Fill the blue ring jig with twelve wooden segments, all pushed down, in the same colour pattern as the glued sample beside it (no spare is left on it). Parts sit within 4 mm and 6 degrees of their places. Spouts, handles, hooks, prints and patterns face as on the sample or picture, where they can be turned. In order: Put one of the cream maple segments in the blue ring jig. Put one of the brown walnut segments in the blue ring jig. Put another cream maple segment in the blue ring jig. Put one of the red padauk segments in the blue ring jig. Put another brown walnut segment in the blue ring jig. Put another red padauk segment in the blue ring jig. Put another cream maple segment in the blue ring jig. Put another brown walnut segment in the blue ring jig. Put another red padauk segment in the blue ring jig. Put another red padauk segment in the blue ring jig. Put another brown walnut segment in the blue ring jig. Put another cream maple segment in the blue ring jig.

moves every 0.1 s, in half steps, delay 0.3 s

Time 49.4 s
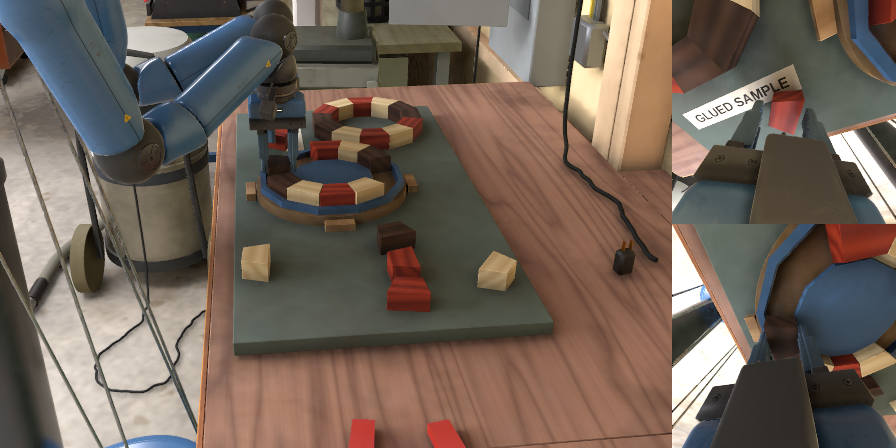C528 R474649569500600500599500511038e426613509 L469655624500600500454500411057e398619593

R500506498
R500504498
hold
hold
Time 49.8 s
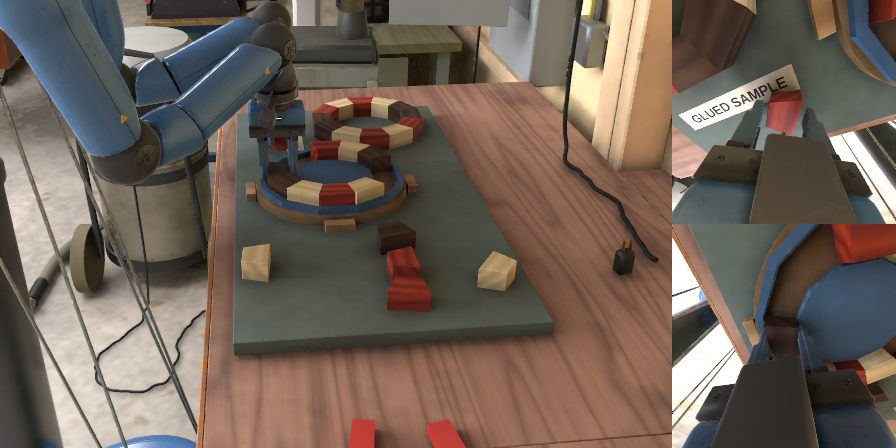C528 R473652569500600500599500511038e426613509 L468656624500600500454500411057e398619593

hold
R500504500500500500519 L500500500500500500460
L500500500500500500460
L500500500500500500460
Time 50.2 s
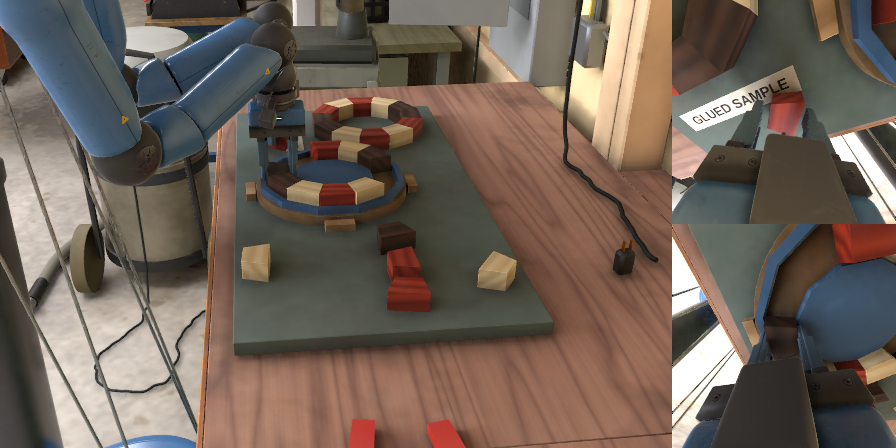C528 R473652569500600500599500511038e425613508 L468656624500600500454500411057e398619593

hold
hold
L500500500500500500460
L500500500500500500490
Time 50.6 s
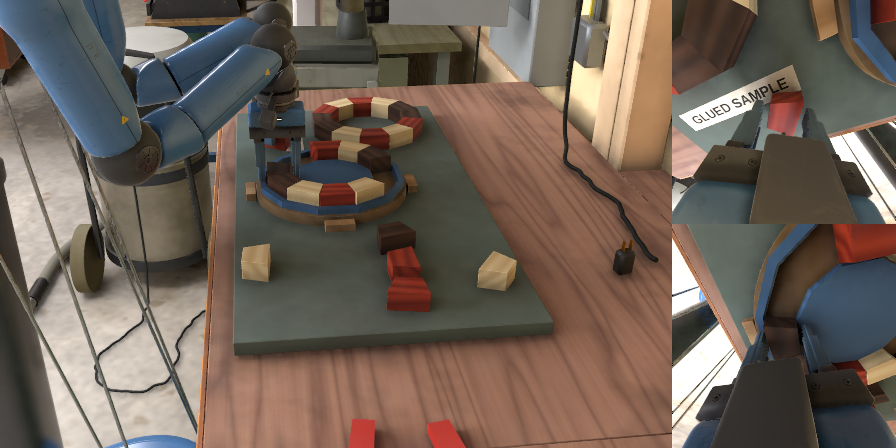C528 R473652569500600500599500511056e425613508 L468656624500600500454500411057e398619593

L500500500500500500490
R500494498 L500496500500500498490
R503472495502500498500 L500476500501502496500
R508452488505498495500 L500454500505508491500
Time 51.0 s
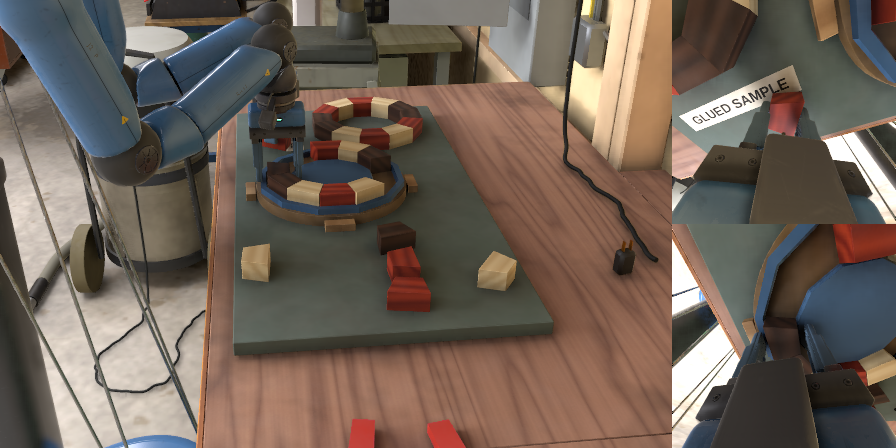C528 R473652569500600500599500511057e425613508 L468656624500600500454500411038e398619593

R528456461507498493500 L499450496506518489500
R547472433507500493500 L499458492506528489500
R559486418505500493500 L501464486506534489500
R562496416 L504466477506536489500
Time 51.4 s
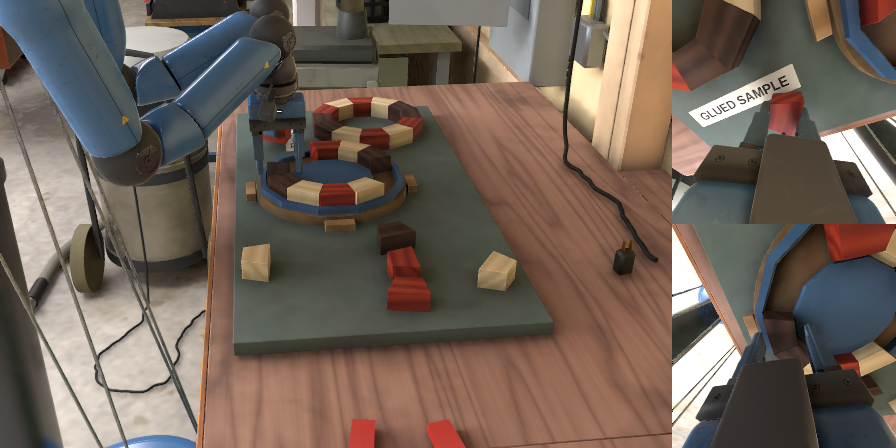C528 R474647568502600502599498512057e425613508 L469651624504600501451503413038e397619592

R564500415498498498500 L507472470505536491500
R562500416 L506482466505536495500
R562500416496500499500 L506490462504536497500
R560500416496500499500 L507494460502536500500
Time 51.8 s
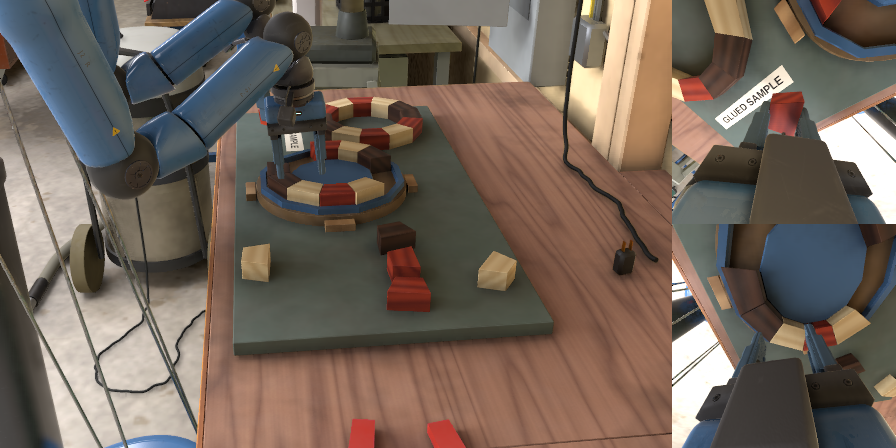C528 R488643549506600506599493512057e427615499 L469642620514599504430513430038e394619591

R561500418496498499500 L507496458502538500500
R562500416496498501500 L506498456504538499500
R562500416496500503500 L506500456504536499500
R561500418497500505500 L509500458504536499500
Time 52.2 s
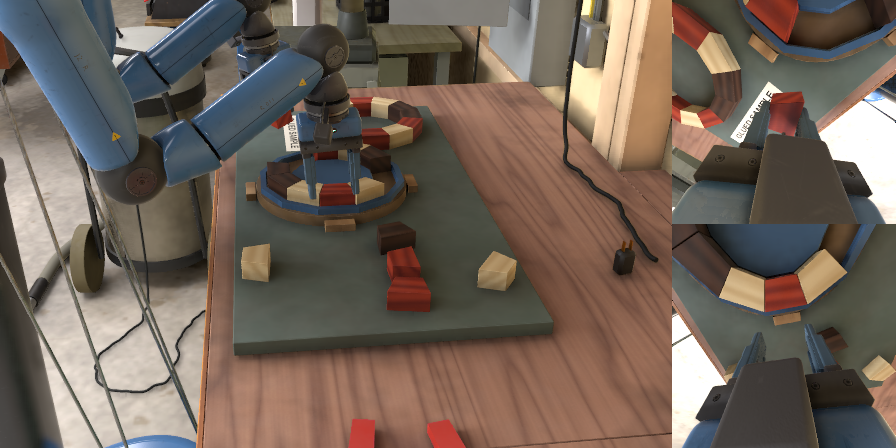C528 R500643533506600504599493513057e430615496 L470640613517599503416516449038e393619590

R557504423497498507500 L509500458502538500500
R552508428495498507500 L507500458502538502500
R541512444497500505500 L507500458504536501500
R528514463 L507500458504536499500
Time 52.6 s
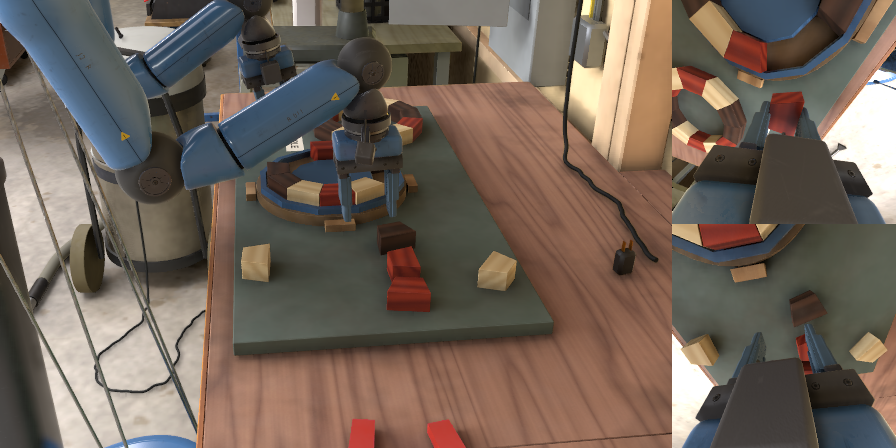C528 R513643514504600502599496514057e439612493 L472640603518598501405517476038e392619590

R515510479 L505500459504536499500
R505504491 L505500459504536499500
R502502498 L505502460504536501500
L506502464504534501500
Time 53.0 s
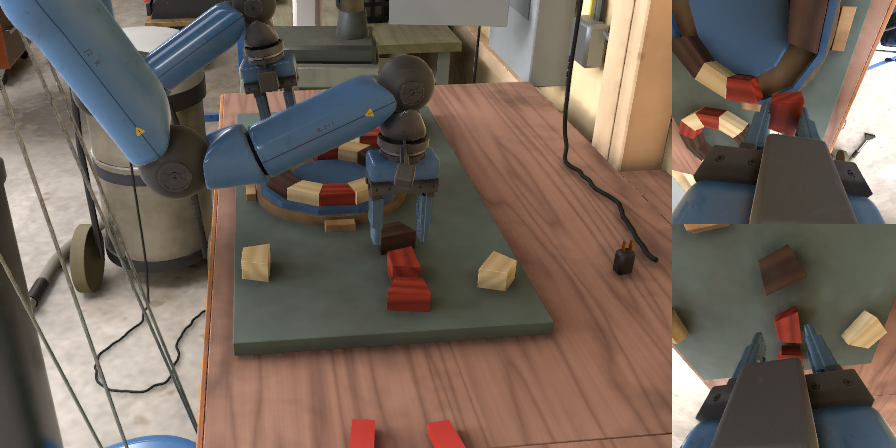C528 R523646502500600500599500515057e447609490 L474640594517599499402517504038e393619591

L505502471504526501500
L504502479502516500500
L502502489500510500500
L499502496
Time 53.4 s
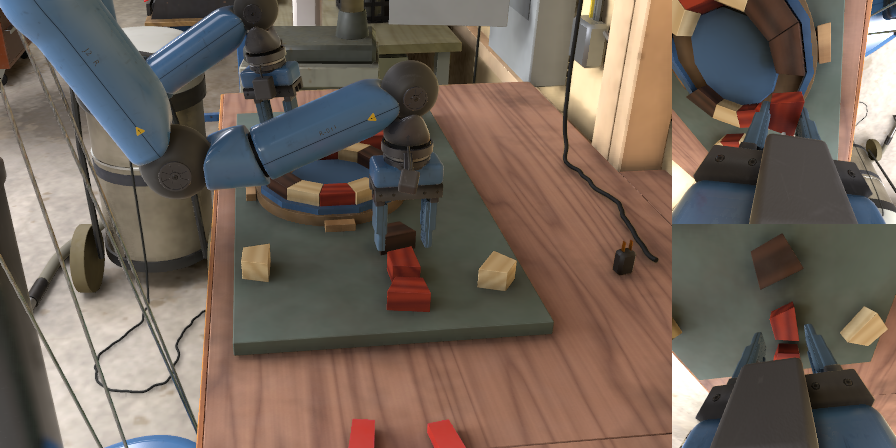C528 R524647500500600500599500515057e447609489 L475640585516599498406516531038e394619591

L500502498500502502500
L500504500
hold
hold
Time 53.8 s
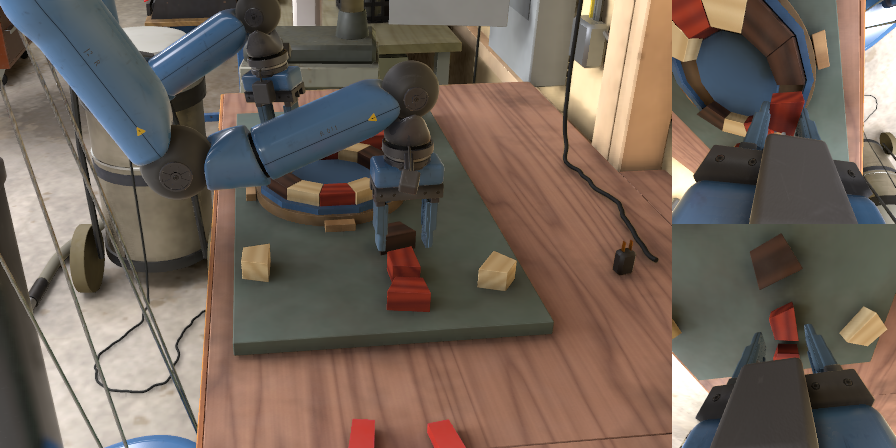C528 R524647500500600500599500515057e447609489 L476641582516599498409515540038e395619590

hold
R500514502 L498514498501500506500
R500530502500498500500 L495528497502500512500
R498538500 L497530494502500512500
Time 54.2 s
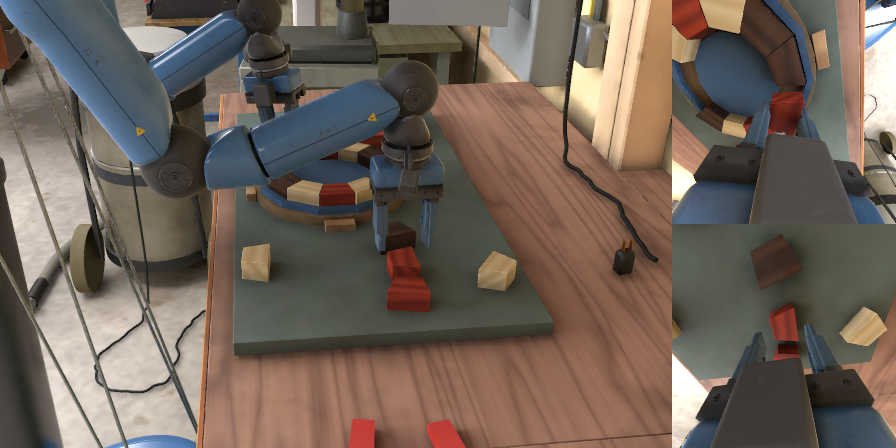C528 R524647500500600500599500515057e447609489 L476642582515599498410514540038e396619590

R500536500 L497526494502500510500
R500528500 L497526496500500510500
R500516500 L500528498500500510500
L500530500501500508500
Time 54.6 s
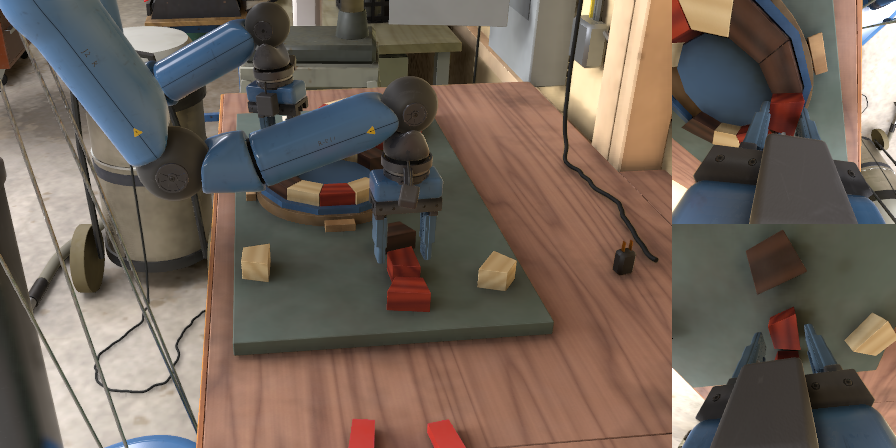C528 R524654501500600500599500515057e446610489 L475648581507600500409506540038e397619590

L500526500501500504500
L498516500
L498508500
hold
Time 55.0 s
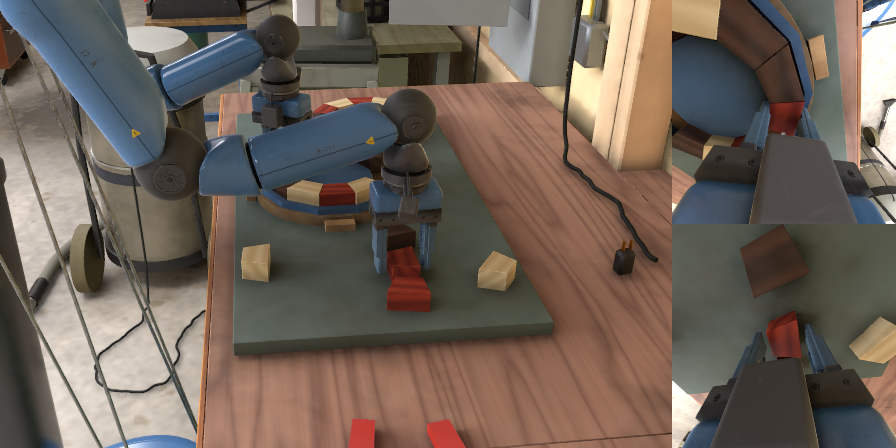C528 R524656501500600500599500515057e446610489 L475652581501600500408500540038e399619590

L498506500
hold
hold
R500500500500500500460 L498506500500500500519
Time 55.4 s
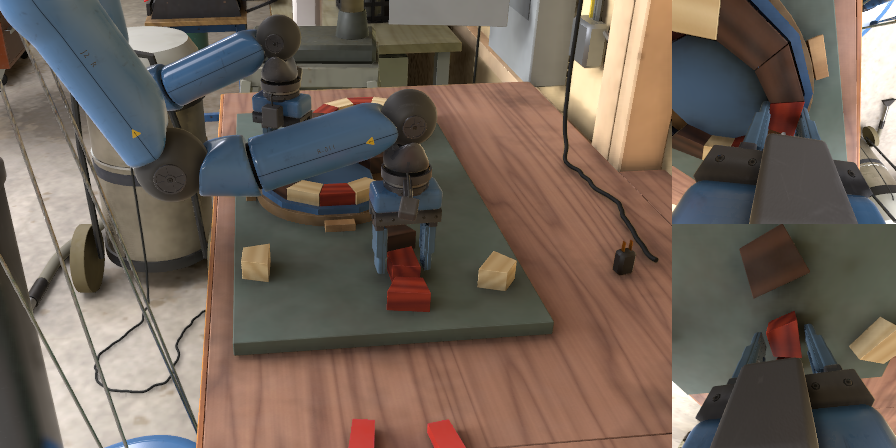C528 R524656501500600500599500515057e446610489 L475652581501600500408500540038e400619590

R500500502500500500460
R500500500500500500460
R500500500
R500500500500500500460
R500500500500500500490
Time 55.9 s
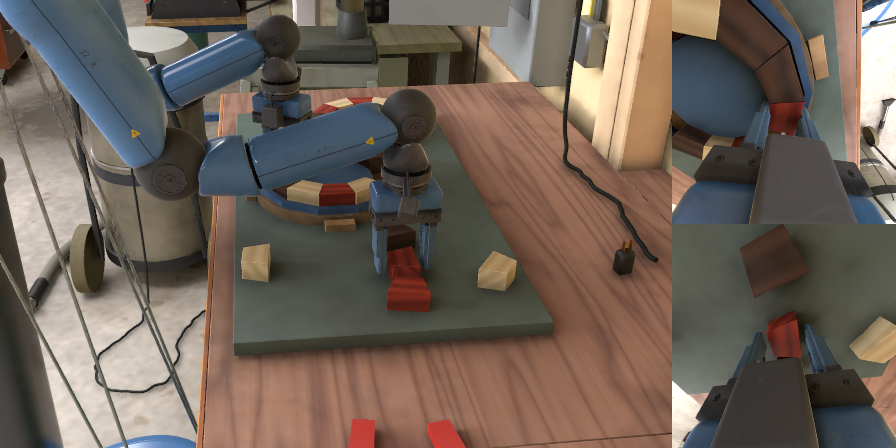C528 R524656501500600500599500515057e445610489 L475652581501600500408500540038e400619590

R500500500500500500490
R500500500500500500490
R500484500 L500486502499500494500
R500460502500502500500 L500462502499500484500
R498438513500508500500 L499440514500500478500
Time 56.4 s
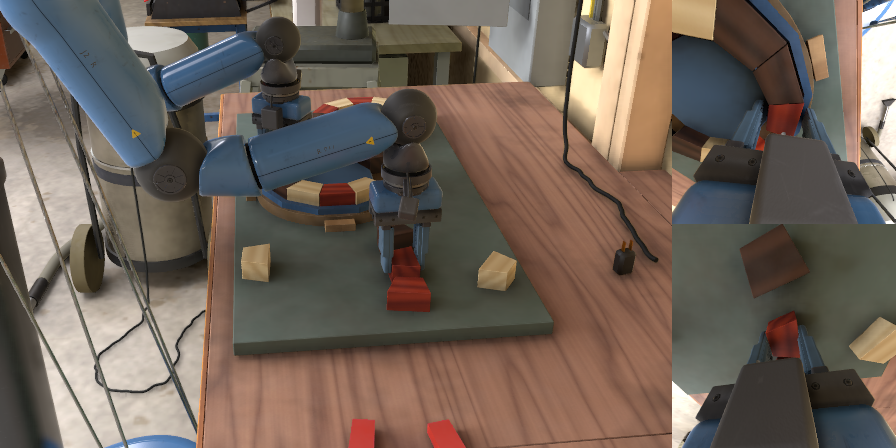C528 R524656501500600500599500515038e445610489 L475653581500600500408500540057e399619590

R495426531500516498500 L493432540504500475500
R494438556501522496500 L490444569507500481500
R492466579502522498500 L489472589508502490500
R492486593500522500500 L490492601508502499500
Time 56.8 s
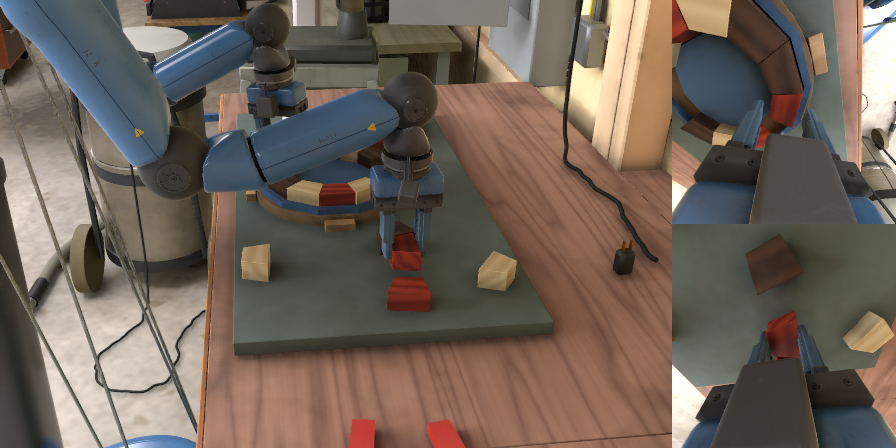C528 R524649502500600500599500513038e447609490 L475645582511599500409510540057e396619590

R495496596499522504500 L490500605509502503500
R493502597501522506500 L490502601
R492500595500522502500 L490502595505500503500
R491500595500522500500 L490500581505500503500
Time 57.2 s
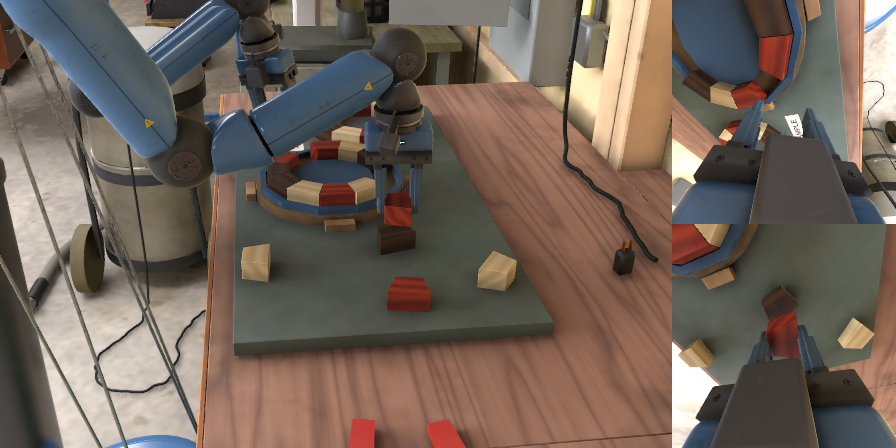C528 R522639517502600500600498496038e449607496 L472637600520598505411516542057e392619590

R491498595502522500500 L490500561
R492498593502522500500 L495500540
R491500589500522500500 L498500521502502500500
R493502576500518500500 L499500508
